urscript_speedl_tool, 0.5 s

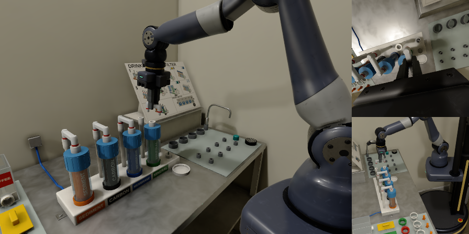R -80 171 668, -8 99 8, 67 -1 74, 13. Base. Camera 418, 0 31 95, 100 -1 0

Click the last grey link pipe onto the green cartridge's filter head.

speedl(in_tool([0.015, -0.051, 0.016, 0.00, 0.00, 0.00]), a=5)
rq_move(255)
set_base([0.000, 0.000, 0.000])
